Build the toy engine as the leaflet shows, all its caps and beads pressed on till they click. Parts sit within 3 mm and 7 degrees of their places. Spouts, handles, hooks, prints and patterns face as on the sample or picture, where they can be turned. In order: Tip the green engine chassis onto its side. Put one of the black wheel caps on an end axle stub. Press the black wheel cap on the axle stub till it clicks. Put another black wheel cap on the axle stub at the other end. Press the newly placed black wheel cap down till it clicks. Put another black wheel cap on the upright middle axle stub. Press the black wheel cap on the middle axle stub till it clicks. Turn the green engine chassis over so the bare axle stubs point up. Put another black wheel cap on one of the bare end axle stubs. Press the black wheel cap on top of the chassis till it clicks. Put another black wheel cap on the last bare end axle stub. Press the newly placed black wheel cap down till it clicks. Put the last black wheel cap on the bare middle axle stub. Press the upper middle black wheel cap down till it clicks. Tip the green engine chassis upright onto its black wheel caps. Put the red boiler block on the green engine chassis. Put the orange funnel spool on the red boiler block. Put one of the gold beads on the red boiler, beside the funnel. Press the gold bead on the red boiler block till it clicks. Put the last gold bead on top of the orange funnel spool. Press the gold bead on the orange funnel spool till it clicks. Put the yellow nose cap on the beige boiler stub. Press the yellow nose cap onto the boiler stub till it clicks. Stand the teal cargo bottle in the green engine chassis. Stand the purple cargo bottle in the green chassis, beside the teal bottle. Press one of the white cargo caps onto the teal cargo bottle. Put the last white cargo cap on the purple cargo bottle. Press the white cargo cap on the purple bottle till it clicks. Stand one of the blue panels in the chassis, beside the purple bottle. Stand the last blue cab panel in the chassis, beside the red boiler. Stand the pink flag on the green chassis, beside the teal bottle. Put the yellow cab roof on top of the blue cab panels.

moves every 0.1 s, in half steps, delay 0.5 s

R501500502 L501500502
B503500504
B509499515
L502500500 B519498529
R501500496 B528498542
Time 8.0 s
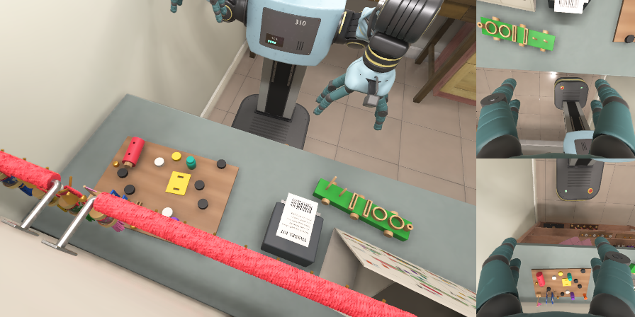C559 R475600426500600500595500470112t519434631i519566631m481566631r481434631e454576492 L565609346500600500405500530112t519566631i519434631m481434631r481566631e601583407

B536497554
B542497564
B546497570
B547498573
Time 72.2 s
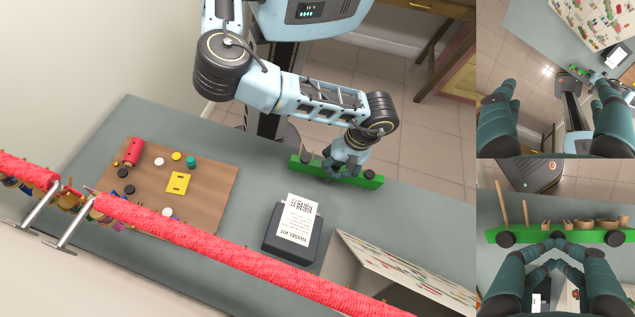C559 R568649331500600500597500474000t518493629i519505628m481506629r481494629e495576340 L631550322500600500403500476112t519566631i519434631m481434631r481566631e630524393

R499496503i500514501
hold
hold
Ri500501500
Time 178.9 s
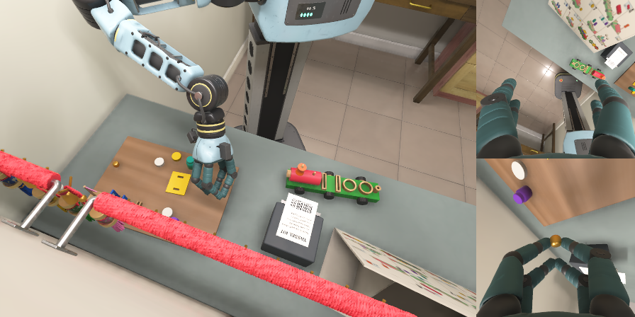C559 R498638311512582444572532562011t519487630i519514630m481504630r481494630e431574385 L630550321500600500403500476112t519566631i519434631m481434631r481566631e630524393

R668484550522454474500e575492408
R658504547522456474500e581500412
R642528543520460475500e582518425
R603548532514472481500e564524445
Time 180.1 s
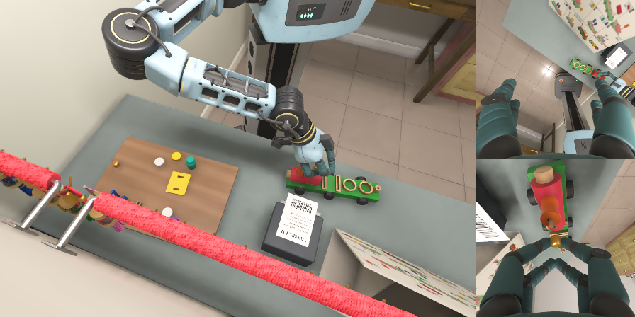C559 R558642328557581487531493595011t519487630i519514630m481504630r481494630e455576353 L631550321500600500403500476112t519566631i519434631m481434631r481566631e630524393

hold
hold
hold
hold
R498508501
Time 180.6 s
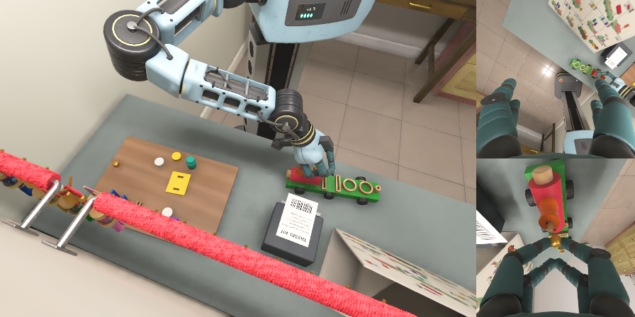C559 R558643328557581487531493595011t519487630i519514630m481504630r481494630e455576353 L631550322500600500403500476112t519566631i519434631m481434631r481566631e630524393

R498518501
R498522501
R499520503
R499518503
R501518502
R501518502
R503520503
hold
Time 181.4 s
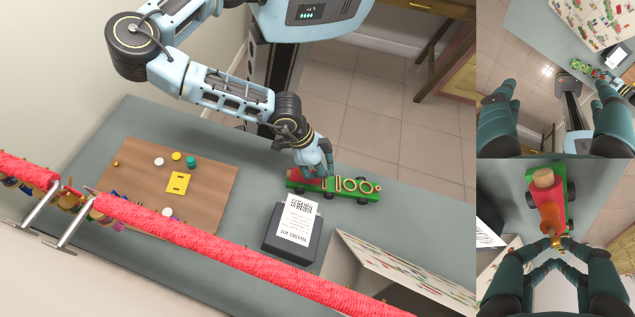C559 R558646328557581487531493595011t519487630i519514630m481504630r481494630e456577353 L631550322500600500403500476112t519566631i519434631m481434631r481566631e630524393

R503516501503500501500i500484493
R503514501
hold
hold
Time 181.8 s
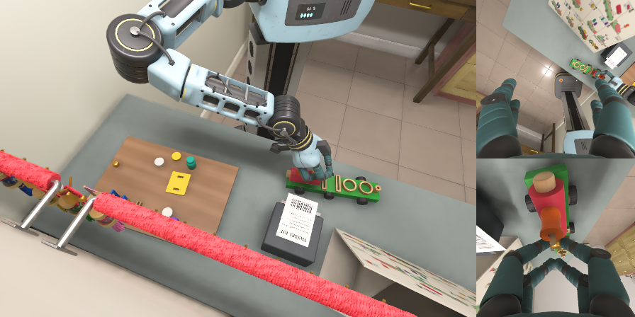C559 R558647328558581487531493595010t518486631i519513629m481504630r481494630e456578353 L631550322500600500403500476112t519566631i519434631m481434631r481566631e630524393

hold
R501506502
R499500503t500510496i500489496m500487493r500513493
R499498503t500503499i500496499m500495498r500505498
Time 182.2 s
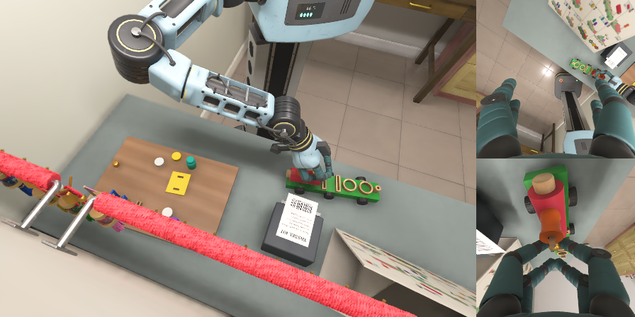C559 R558648328557581488531493595010t518486631i519512628m481504630r481494630e457578352 L631550322500600500403500476112t519566631i519434631m481434631r481566631e630524392

R501498502t500499500i500501500m500501500r500499500
R501498504t500496500i500503500m500503500r500497500
R501496504t500495500i500504500m500505500r500495500
R500486504t500494500i500508501m500512500r500490500
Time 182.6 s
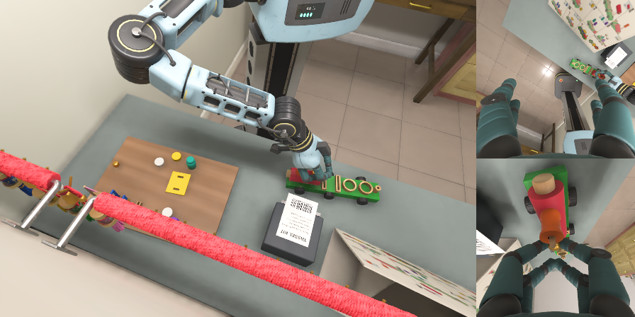C559 R558648328557581488531492595010t518486631i519512629m481504630r481493630e456578352 L631550322500600500403500476112t519566631i519434631m481434631r481566631e630524392

R497476503t500497500m500512500
R497470503t501500500i500502501r500493500
R497470503t500504500i500499501m500496500r500504500
Ri500498501m500496500r500504500
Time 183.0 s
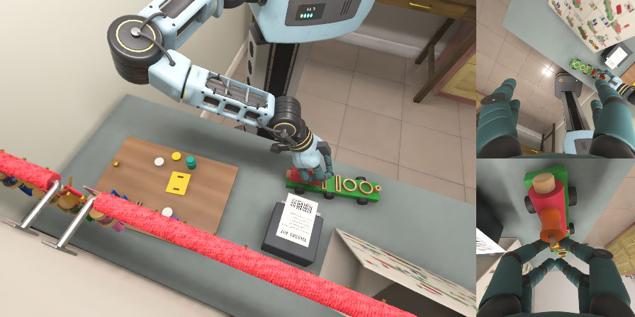C559 R558647328557581488531492595017t518482631i519515629m481507631r481491631e456578352 L631550321500600500403500476112t519566631i519434631m481434631r481566631e630524393

Rt500504500i500497501
Rt500504500i500497501m500496500r500504500
R501500502t500504500i500496500m500496500r500504500
R501502502t500504500i500495500m500496500r500504500
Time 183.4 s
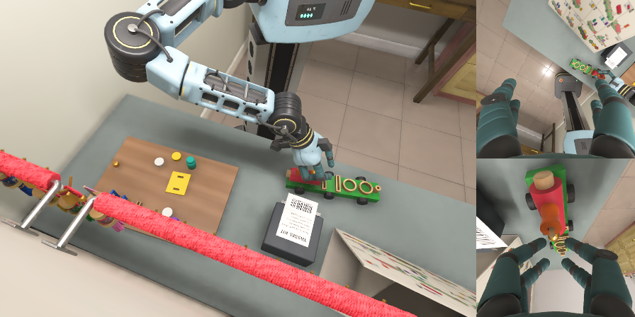C559 R557644328557581488531492595023t519481631i519520630m481517631r481483631e455577353 L631550322500600500403500476112t519566631i519434631m481434631r481566631e630524393

R499504503t500504500i500495500m500496500r500504500
R499504503t500504500i500495500m500496500r500504500
R499504503t500504500i500495500m500496500r500504500
R501508502t500504500i500495500m500496500r500504500
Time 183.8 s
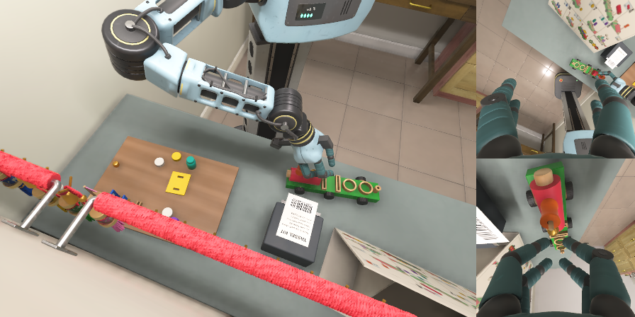C559 R557642328557581488531492595015t518486631i519517631m481511631r481488631e455576353 L631550321500600500403500476112t519566631i519434631m481434631r481566631e630524393

R503512501t500504500i500495500
R503516503t500504500i500495500r500503500
R505516502t501500500i500497500m500499499r500501499
R505518502t500503498i500495497m500493496r500507496
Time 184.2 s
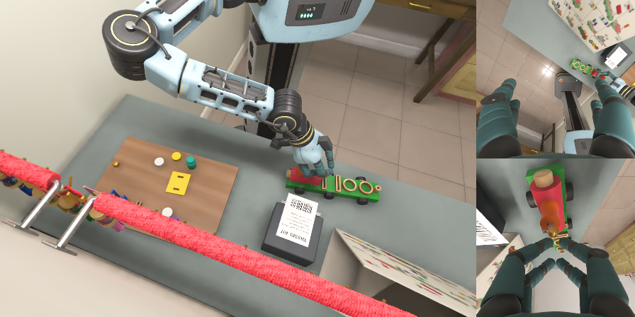C559 R557643328557581488531492595005t518490631i519511631m481507631r481492631e455576353 L631550322500600500403500476112t519566631i519434631m481434631r481566631e630524393

R505522502500500500500t501506497i500490495m500488494r500512494
Rt501507497i500489494m500487494r500513494
Ri500489495
hold
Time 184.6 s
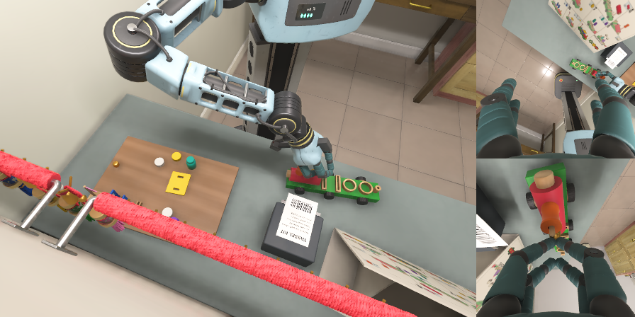C559 R558645328557581488531493595000t518493631i519508631m481507632r481493632e455577353 L631550322500600500403500476112t519566631i519434631m481434631r481566631e630524393

R499512503i500488495m500487494r500513494
Rt501507497i500487494m500485493r500514493
Rt501508496i500486493m500484492r500516492
Rt501509496i500484492m500483491r500517491
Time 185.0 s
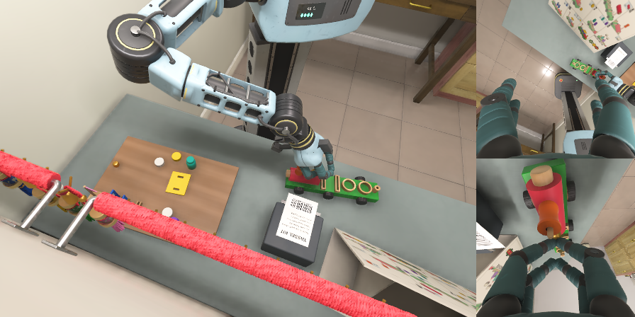C559 R558646328557581487531493595000t518494630i519507630m481506631r481494631e456578352 L631550322500600500403500476112t519566631i519434631m481434631r481566631e630524393

R499514503m500482491r500518491
R501518502t501510495i500483491m500481489r500519489
R501520502
R501522502
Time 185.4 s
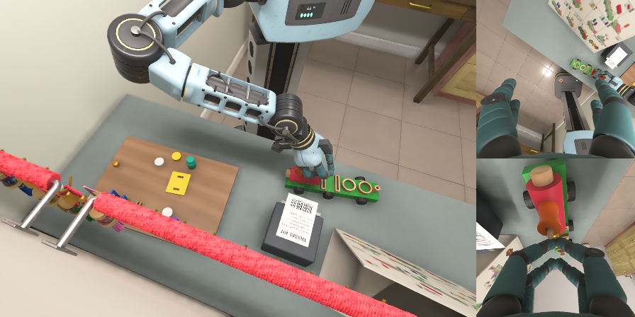C559 R559646328557581487531493595000t518494630i519507630m481505631r481494631e456578352 L631550322500600500403500476112t519566631i519434631m481434631r481566631e630524392

hold
R499520503
hold
hold
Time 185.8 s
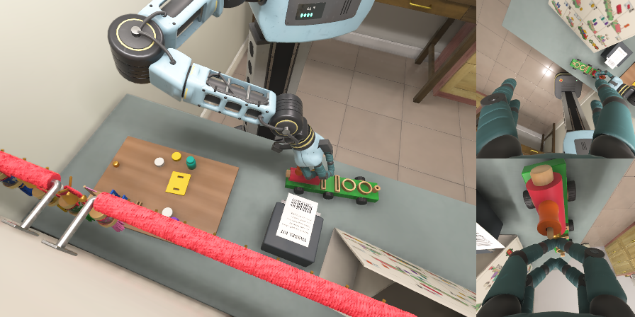C559 R559646328557581487531493595000t518495629i519507630m481505631r481495631e457578352 L631550322500600500403500476112t519566631i519434631m481434631r481566631e630524392

R495508504
R491496506
R489486504
R489474504
R493452503502506499500i500483492m500481490r500519490e493476505
R491434506507512502500t500509496i500484492r500518490 Le501498497
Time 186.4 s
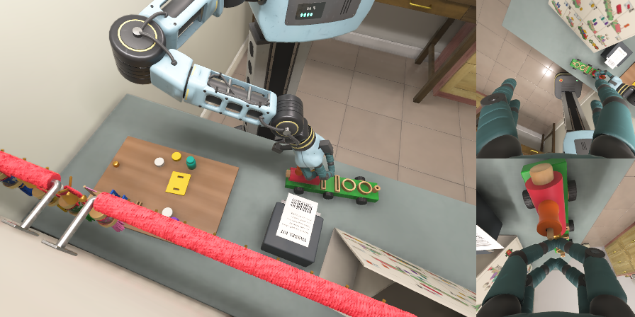C559 R559647328557581487531493595000t518495629i519507629m481505631r481495631e457578352 L631550322500600500403500476112t519566631i519434631m481434631r481566631e630524392

R474428506515526505500t500504499i500491496m500489494r500511494
R449436507523538508500t500493501i500504500m500504499r500496499
R416456510528554510500t500485501i500514501m500514500r500486500
R389482512530566512500t500486501i500514501m500515500r500486500
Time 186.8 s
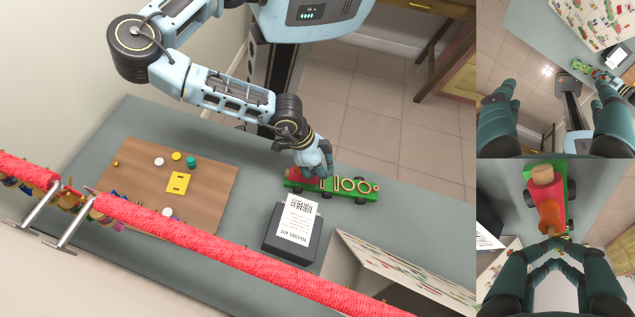C559 R558644328557581488531492595000t519495629i519506629m481505631r481495631e455577353 L631550321500600500403500476112t519566631i519434631m481434631r481566631e630524393

R367500516531572513500t500490501m500512501r500488501
R354512517532576515500i500506501
R347518515532578515500
R345522516534578516500
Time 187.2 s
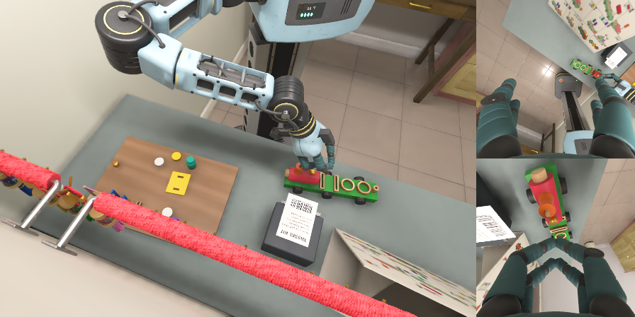C559 R553634329553584486545486588000t519492630i519507630m481507630r481493630e450572357 L631550322500600500403500476112t519566631i519434631m481434631r481566631e630524393

R342522515534578516500
R341522516534580516500
R341522518534580516500
R341522518533580517500
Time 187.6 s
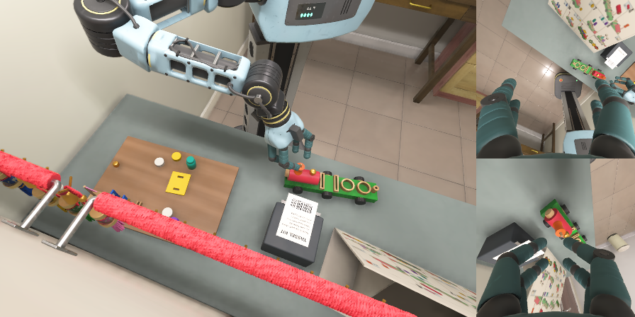C559 R532634330541589482575477562024t519480631i519520631m481520631r481480631e438573371 L630550322500600500403500476112t519566631i519434631m481434631r481566631e630524393

R341520518526580516500e478510586 Le498502494
R341522516520580518500e483510586
R341522518511582517500e490512588
R341522518506584519500e493508585
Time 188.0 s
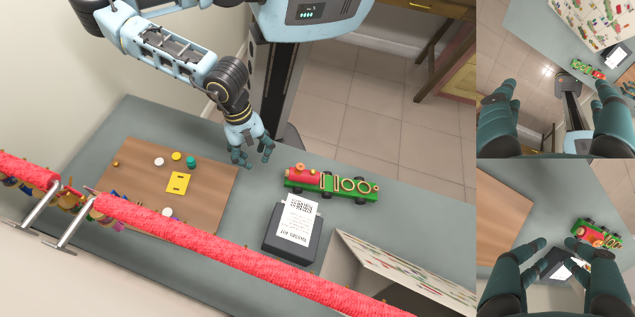C559 R507637332527595485595476520025t519479631i519520631m481520631r481479631e430573387 L631550322500600500403500476112t519566631i519434631m481434631r481566631e630524393

R341522518501584519500e499508578
R341522518500586522500
R341522518500586522500
R341522518500586522500
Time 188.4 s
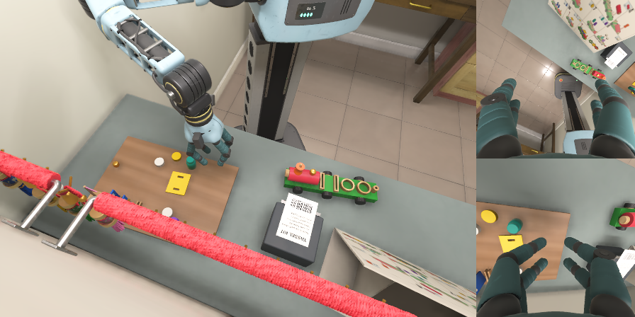C559 R482641334514599490596484476025t519479631i519521631m481520631r481479631e427575401 L630550322500600500403500476112t519566631i519434631m481434631r481566631e630524393

R341520518498584522500e503500529
R341520516498584522500e502506516
R347520515498584522500
R358520515497582520500
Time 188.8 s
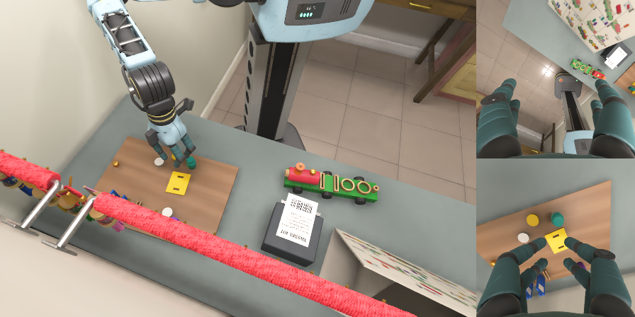C559 R457644337499599488576493436025t519479631i519521631m481520631r481479631e427575413 L630550322500600500403500476112t519566631i519434631m481434631r481566631e630524393

R383522514498566518500
R409522510499546513500
R445514507
R472508505
